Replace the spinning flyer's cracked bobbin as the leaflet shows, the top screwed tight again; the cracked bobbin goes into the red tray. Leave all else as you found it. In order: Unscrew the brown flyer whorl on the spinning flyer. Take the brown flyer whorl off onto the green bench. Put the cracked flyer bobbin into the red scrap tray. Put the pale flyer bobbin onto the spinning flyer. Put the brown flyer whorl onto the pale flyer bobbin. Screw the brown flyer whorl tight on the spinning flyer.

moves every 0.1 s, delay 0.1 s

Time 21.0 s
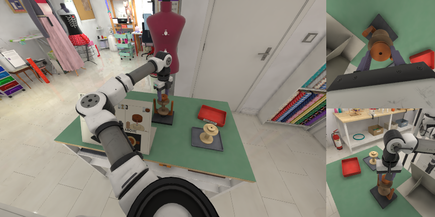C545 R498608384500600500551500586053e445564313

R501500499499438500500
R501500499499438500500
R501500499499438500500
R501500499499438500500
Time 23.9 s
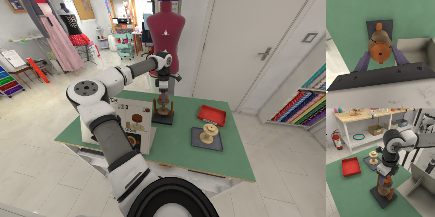C545 R499608384500600500479500402063e447553311

R500500500500561500500
R500500500501562500500
R500500500500562499500
R500501500500562499500
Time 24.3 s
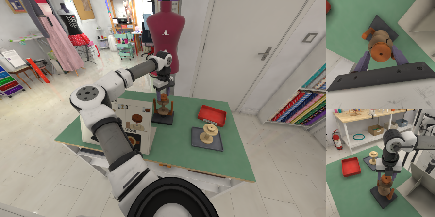C545 R499608384500600500412500452063e446558311

R500500500500562500500
R500500500501562500500
R500499500501561500500
R500500500500561500500
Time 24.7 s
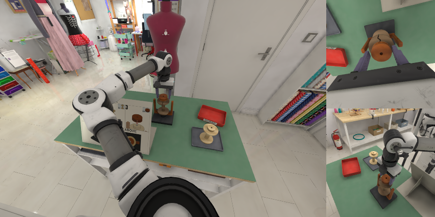C545 R499608384500600500406500535063e445561312

R500500501500562500500
R500500500500562500500
R500500500500562500500
R500500500500561500500
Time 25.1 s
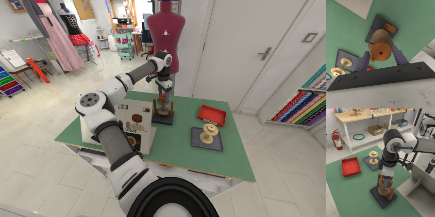C545 R498608384500600500465500594063e445564313

R500500500500561500500
R500500500500562500500
R500500500500562500500
R500500500500562500500
